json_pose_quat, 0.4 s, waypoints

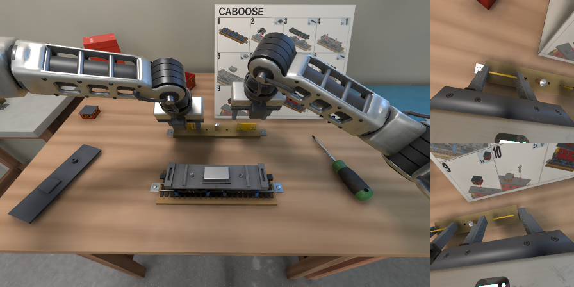R 509 -93 68, 43 -1 -90, -1 -100 0, 70. L 510 82 31, 44 -1 -90, -1 -100 0, 57. Base. Head 0 48. Camera 119 0 386, 67 0 -74, 0 -100 0
{"right": {"position": [0.509, -0.093, 0.068], "rotation": [0.002, 0.975, -0.004, 0.221], "gripper": 0.070}, "left": {"position": [0.510, 0.082, 0.031], "rotation": [0.002, 0.975, -0.005, 0.224], "gripper": 0.057}, "base": [0.000, 0.000, 0.000], "head": [-0.002, 0.837]}

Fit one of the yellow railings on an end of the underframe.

{"left": {"position": [0.510, 0.081, 0.035], "gripper": 0.051}}
